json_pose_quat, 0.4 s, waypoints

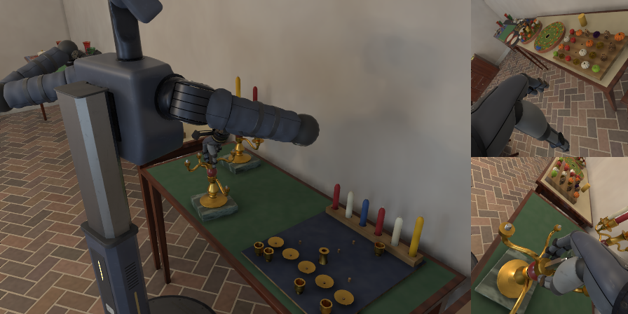R 347 4 209, 2 0 -100, 36 93 0, 25, tips 16 24 125, 24 65 125, 7 63 125, -10 43 56, -22 41 51. L 200 579 423, 0 0 -100, -62 -78 0, 96, tips 15 12 123, 21 -106 124, 4 -106 125, -13 -107 122, -28 -104 102. Camera -570 -929 889, 67 59 -45, 65 -76 -3
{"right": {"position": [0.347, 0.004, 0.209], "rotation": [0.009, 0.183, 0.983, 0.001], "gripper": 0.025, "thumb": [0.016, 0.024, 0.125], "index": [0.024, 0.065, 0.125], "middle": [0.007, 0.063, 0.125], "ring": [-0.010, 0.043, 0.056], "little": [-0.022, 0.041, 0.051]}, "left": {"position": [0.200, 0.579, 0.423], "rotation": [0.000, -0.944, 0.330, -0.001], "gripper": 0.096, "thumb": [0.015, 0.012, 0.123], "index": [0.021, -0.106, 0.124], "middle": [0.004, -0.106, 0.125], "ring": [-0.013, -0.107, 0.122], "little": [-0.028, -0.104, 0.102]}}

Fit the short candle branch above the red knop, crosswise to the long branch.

{"right": {"position": [0.348, 0.007, 0.210], "gripper": 0.029, "thumb": [0.016, 0.021, 0.125], "index": [0.024, 0.067, 0.126], "middle": [0.006, 0.066, 0.125], "ring": [-0.010, 0.043, 0.055], "little": [-0.021, 0.041, 0.051]}}
